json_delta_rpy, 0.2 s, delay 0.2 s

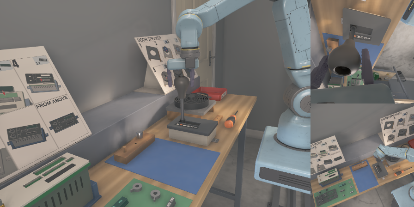R 413 228 201, 0 0 -100, -91 -40 0, 66. Base. Camera 119 919 379, 52 -80 -31, -85 -52 -7

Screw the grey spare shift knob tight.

{"arm": {"position": {"x": 9.1, "y": -3.7, "z": -0.1}, "rotation": {"roll": 0.0, "pitch": 0.0, "yaw": 17.0}}}
